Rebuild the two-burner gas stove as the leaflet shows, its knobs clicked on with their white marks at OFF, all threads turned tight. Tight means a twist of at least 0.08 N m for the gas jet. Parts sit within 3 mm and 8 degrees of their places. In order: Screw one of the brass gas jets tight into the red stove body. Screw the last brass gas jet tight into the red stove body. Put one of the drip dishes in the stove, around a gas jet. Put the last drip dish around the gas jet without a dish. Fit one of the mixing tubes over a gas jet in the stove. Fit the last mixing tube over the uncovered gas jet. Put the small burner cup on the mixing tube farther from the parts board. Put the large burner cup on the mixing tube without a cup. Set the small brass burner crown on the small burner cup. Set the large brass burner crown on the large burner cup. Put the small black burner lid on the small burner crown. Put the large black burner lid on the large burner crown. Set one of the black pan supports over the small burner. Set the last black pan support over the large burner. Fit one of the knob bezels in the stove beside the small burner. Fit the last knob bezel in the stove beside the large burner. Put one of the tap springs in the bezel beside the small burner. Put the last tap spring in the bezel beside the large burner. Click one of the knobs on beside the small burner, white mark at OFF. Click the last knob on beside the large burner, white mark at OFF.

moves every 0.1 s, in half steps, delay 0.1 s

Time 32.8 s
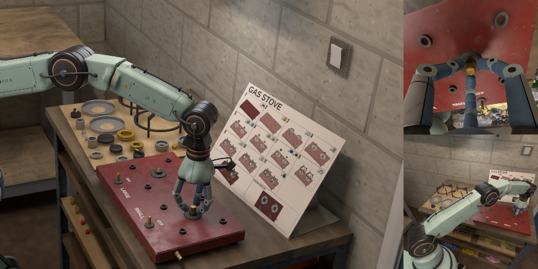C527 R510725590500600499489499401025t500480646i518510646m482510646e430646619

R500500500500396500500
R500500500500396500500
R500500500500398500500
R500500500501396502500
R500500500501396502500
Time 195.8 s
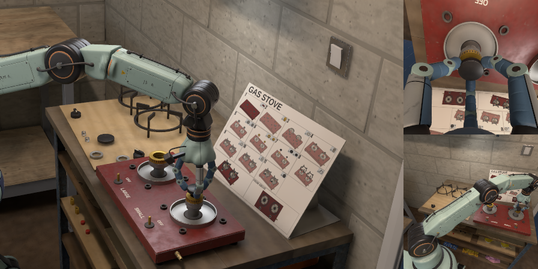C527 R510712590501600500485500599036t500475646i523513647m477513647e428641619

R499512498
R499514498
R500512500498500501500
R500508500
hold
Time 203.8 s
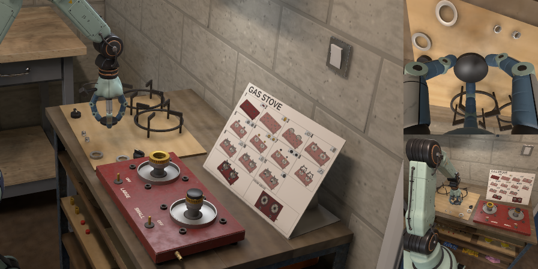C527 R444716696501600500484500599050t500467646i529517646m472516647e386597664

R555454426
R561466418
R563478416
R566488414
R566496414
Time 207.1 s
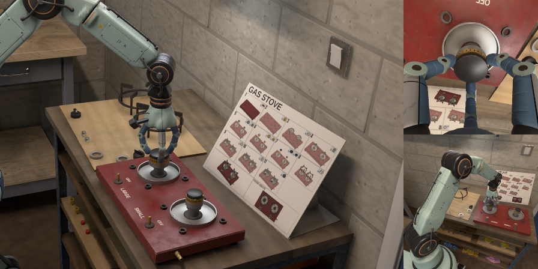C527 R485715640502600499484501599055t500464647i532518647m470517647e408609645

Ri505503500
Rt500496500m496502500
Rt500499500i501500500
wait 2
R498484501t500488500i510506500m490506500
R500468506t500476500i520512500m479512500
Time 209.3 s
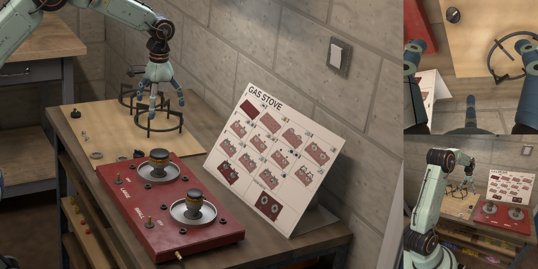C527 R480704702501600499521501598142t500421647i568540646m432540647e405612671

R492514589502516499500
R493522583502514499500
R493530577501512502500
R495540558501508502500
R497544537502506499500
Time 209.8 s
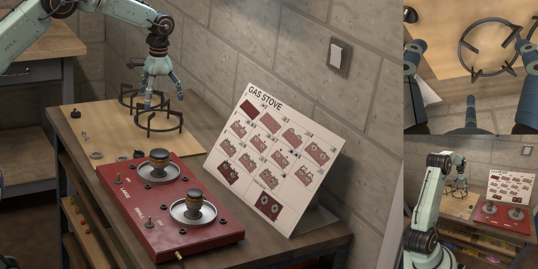C527 R478710725500600499535501594142t500421647i568540646m432540647e408622682

R499536517
R500526506
R500516500
hold
hold
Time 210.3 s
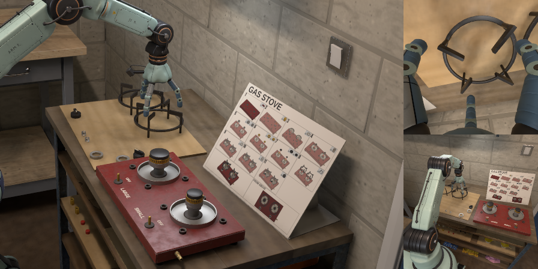C527 R478718729501600499536500593142t500421647i568540646m432540647e410624684

hold
R500514500
R502528499
R502532499
R500528500
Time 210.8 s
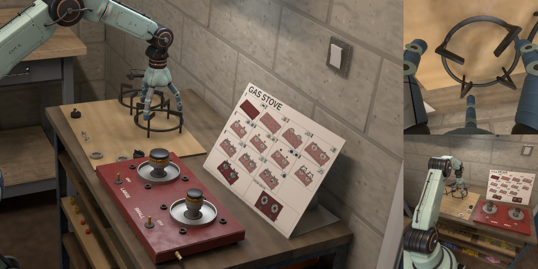C527 R478723728501600499536500593142t500421647i568540646m432540647e411626685

R500516500
hold
R500500500
hold
Rt500504500i496497500m504497500
Rt500514503i487492503m512493503
Rt500514503i487492503m513492503
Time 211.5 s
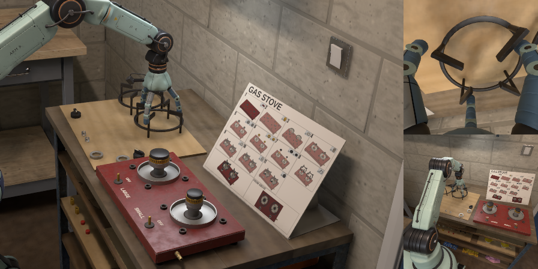C527 R478725728501600499536500593130t500427648i563537647m437537647e411627685

Rt500513502i487493502m512493502
Rt500510501i488493501m509494501
Rt500512501i487490501m510492500
Rt500516502i486487501m511490501
Rt500520501i486484500m512487500
Rt500525502i488481500m512484500
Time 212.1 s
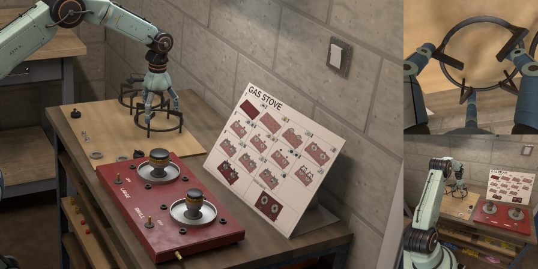C527 R478725728501600499536500593110t500433649i550533649m449532649e411627685

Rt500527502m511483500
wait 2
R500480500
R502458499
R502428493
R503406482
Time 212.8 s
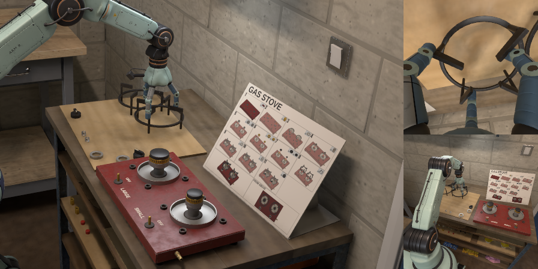C527 R478716728501600499536500593107t500433649i549532649m450533649e409623683

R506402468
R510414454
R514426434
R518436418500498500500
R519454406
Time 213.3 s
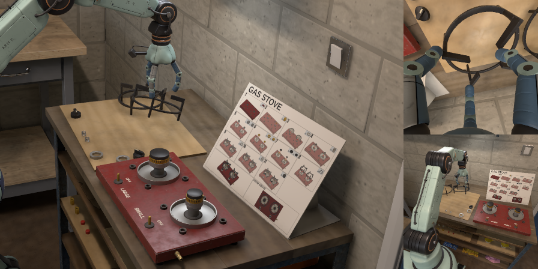C527 R481694713501600500536500593074t500456651i541517649m458518649e405613674

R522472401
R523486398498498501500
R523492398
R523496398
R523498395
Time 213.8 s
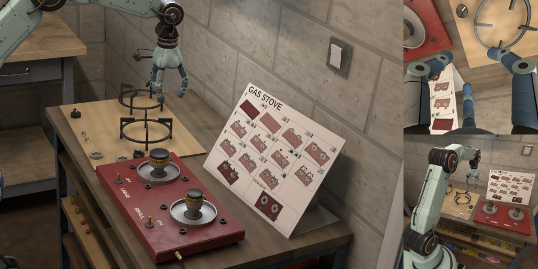C527 R487689685501600500535500594069t500459651i540514649m459516649e405609662

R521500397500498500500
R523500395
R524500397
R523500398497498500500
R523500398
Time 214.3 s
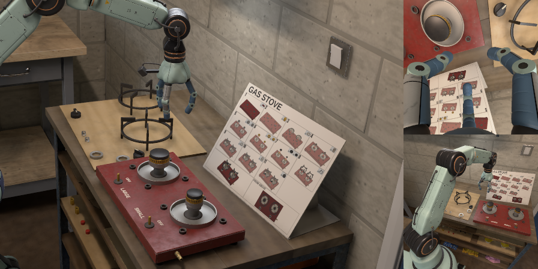C527 R493689656500600500533500594069t500459651i539514649m459516649e408609651

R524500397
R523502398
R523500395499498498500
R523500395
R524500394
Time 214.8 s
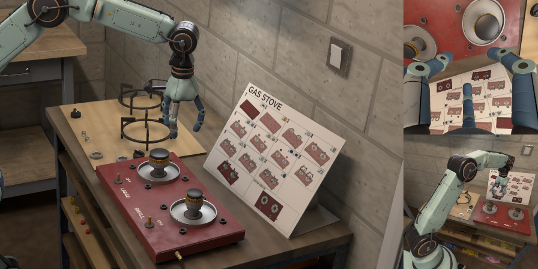C527 R499689627501600499532500595069t500459651i539514649m459516649e414614639

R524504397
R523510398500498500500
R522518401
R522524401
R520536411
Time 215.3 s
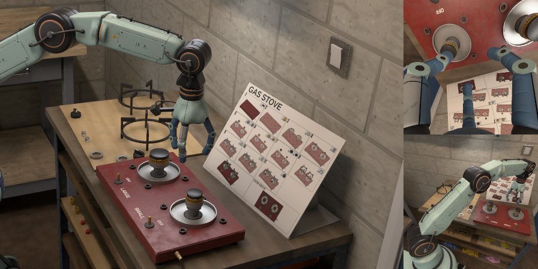C527 R506692599500600500531500595069t500459651i539514649m459516649e422628624

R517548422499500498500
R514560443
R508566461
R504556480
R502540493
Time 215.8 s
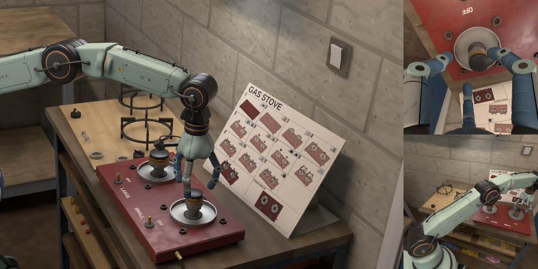C527 R509708584501600500531500595069t500459651i539514649m459516649e427641616

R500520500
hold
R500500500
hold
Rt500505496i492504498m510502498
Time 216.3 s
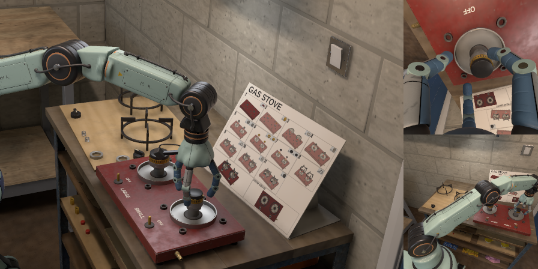C527 R509711584501600499531500595069t500459651i539514649m459516649e427641616

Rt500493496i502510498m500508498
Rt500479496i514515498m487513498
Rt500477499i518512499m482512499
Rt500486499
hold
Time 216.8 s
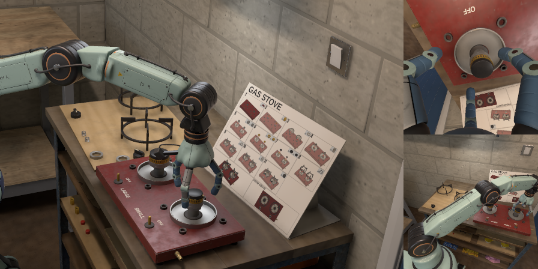C527 R509711584501600499531501595104t500439647i551530647m448530647e427641616

hold
hold
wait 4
R500486503t500490500i509505500m491505500
R498476510t500485501i515509500m485509500
R488478535
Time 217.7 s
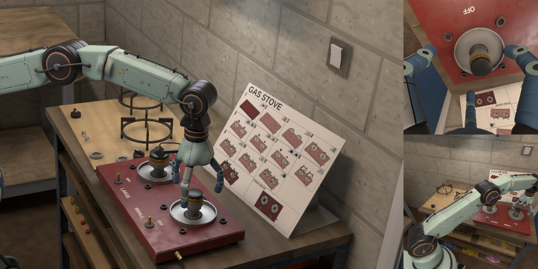C527 R509708585501600499531500595126t500429647i561535647m438535647e427640617

R479486564t500492499
R473490587500498500500t500495499
R470494603t500498499i501500500
R468496607500496500500
R467498605500492500500t500501500
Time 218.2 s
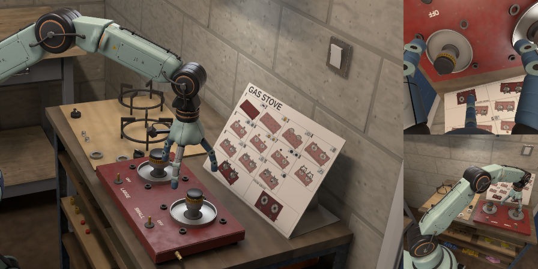C527 R501706609502600499529501596142t500421646i569539647m431540647e419622631

R467500605501490502500
R468500607501488502500
R469500604501486502500
R467500603501486502500
R467500605501486502500
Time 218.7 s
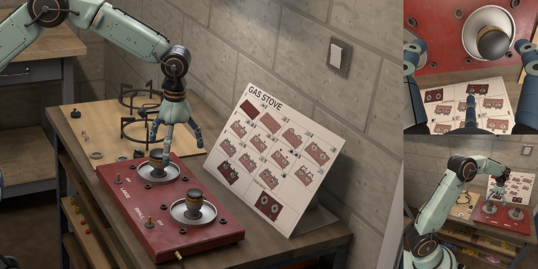C527 R492706638501600499518501598142t500421646i569539647m431540647e411612644

R469498604500486500500
R467498605500486500500
R467500608501486502500
R468500607501486502500
R467502605501486502500
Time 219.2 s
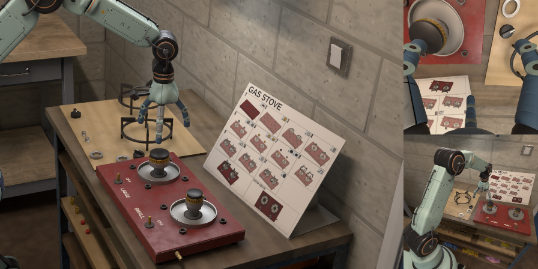C527 R484706668501600499505501600142t500421646i569539647m431540647e405607656

R467504605501486502500
R467506605501486502500
R469512604501488502500
R470518600500490500500
R474530589500492500500
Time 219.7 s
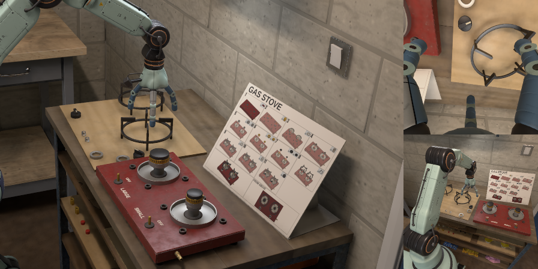C527 R475708696501600498493502600142t500421646i569539647m431540647e402608667

R478540572503494500500
R487542540
R496536514
R498522501
R500506500500500500500
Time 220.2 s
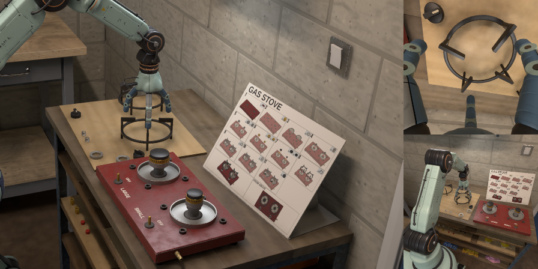C527 R472718707501600500490501599142t500421646i569539647m431540647e404612673

hold
hold
R500516500
R500530500
R500532500
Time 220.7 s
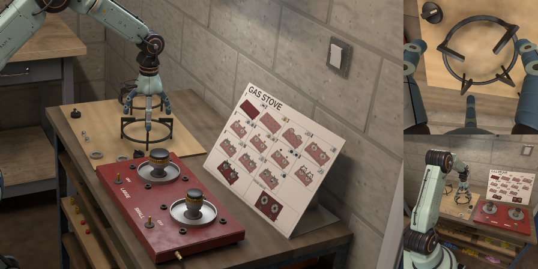C527 R472721707501600499490501599142t500421646i569539647m431540647e405613673

R500526500
R499514498
hold
hold
Rt500504500i496498500m504498500
Rt500515504i488493503m512493503
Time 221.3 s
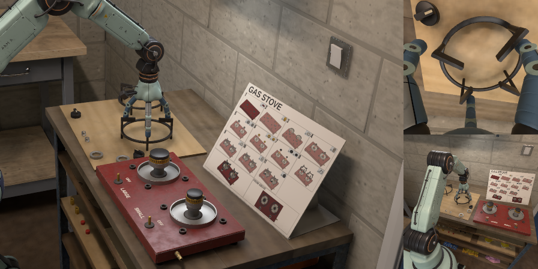C527 R472725707501600499490501599140t500422646i568539647m433539647e406615674

Rt500516504i488493503m512493503
Rt500514503i488494502m512493502
Rt500510501i489494501m509495501
Rt500510501i489492501m510493501
Rt500513501i488488501m511490501
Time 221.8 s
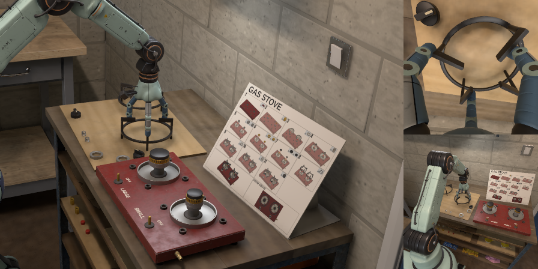C527 R472724707501600499490501599114t500433649i554534649m446534649e406615674

Rt500516501i488485500m511487500
Rt500520501i489483500m510485500
Rt500525502i489480500m510483500
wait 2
R502492499
R502480499
R501474502
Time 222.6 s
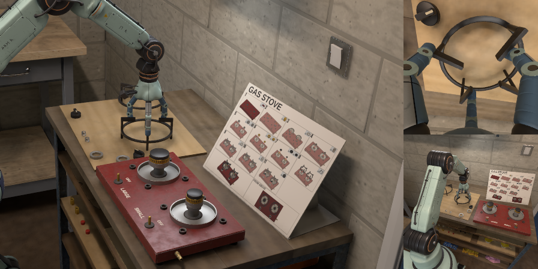C527 R472723707501600499490501600110t500432649i552532649m449532649e406614674

R498476501
R500484500
R500492500
hold
hold
R500484500
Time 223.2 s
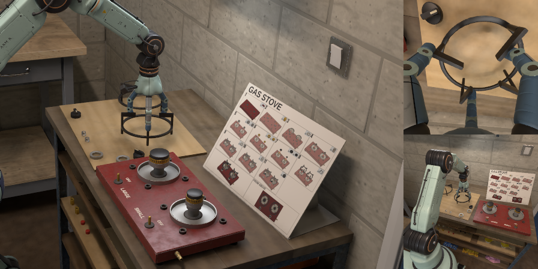C527 R472720707501600499490501599110t500432649i552532649m449532649e405613673

R500466500
R500448494
R502434490
R506428479501502502500
R511432470501504502500
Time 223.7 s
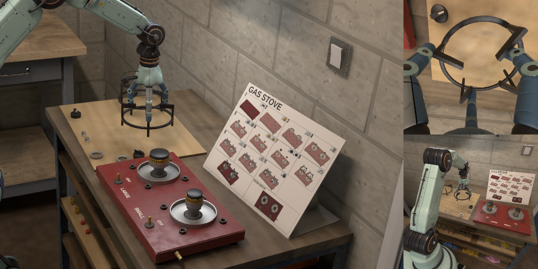C527 R472707705501600499490501600110t500432649i551532649m449532649e401608670

R513438457500504500500
R516446449500506500500
R519456436500508500500
R521464426500508500500
R526472417500508500500
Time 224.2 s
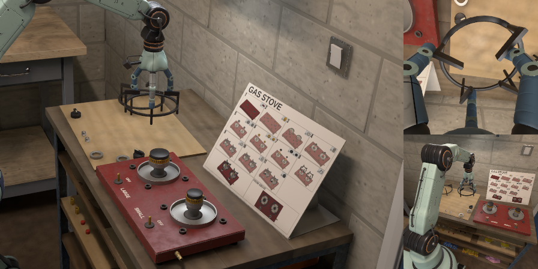C527 R477693691501600499496501600110t500432649i551532649m449532649e398604662

R529478408500508500500
R531486402500510500500
R531492399500510500500
R531496402500510500500
R530496400500510500500
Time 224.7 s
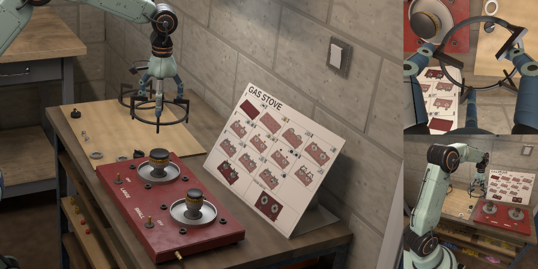C527 R485689665500600500505500600110t500432649i551532649m449532649e402604653

R530498400499510498500
R531498402499510498500
R531498399500510500500
R530500400500508500500
R529500403499508498500
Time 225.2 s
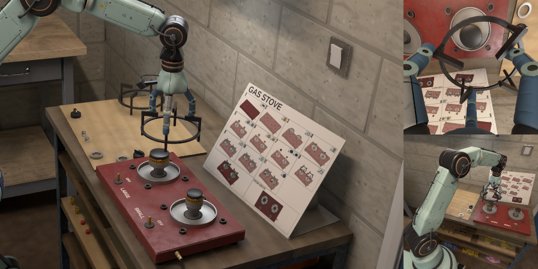C527 R493689637500600500514500599110t500432649i551532649m449532649e409609642

R532498400499510498500
R531500399500510500500
R530504400500510500500
R529510403499510498500
R529516406500508497500
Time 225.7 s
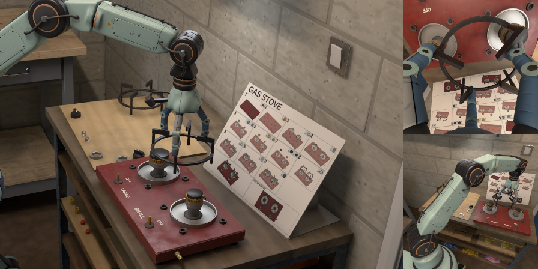C527 R501690609500600500523500597110t500432649i551532649m449532649e418621629

R527524413502508499500
R524532424500508500500
R518540439499506498500
R515546453499504498500
R509550468
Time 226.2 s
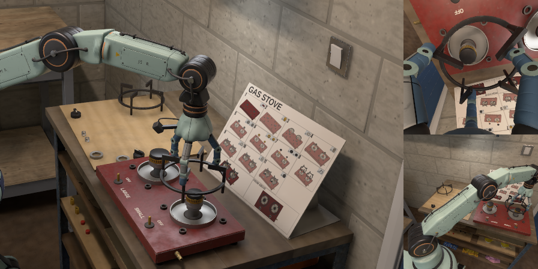C527 R507699588500600500529500596110t500432649i551532649m449532649e426638617

R506552479500502500500
R502540490
R500528497
R500510500
hold
